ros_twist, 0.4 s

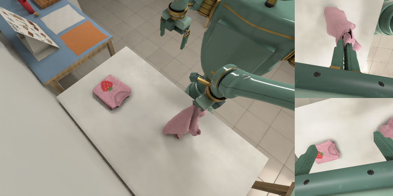R 345 -225 463, 1 0 -100, 0 100 0, 110. L 489 53 406, 0 -13 -99, -100 10 -1, 4. Base. Camera 786 67 948, -28 -31 -91, -71 71 -2

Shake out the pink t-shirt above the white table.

right_twist: {linear: {x: 0.000, y: 0.000, z: 0.000}, angular: {x: 0.00, y: 0.00, z: 0.00}}
right_gripper: {position: 0.110}
left_twist: {linear: {x: 0.016, y: 0.023, z: 0.206}, angular: {x: -0.55, y: 0.05, z: 0.01}}
left_gripper: {position: 0.001}
cmd_vel: {linear: {x: 0.000, y: 0.000}, angular: {z: 0.000}}
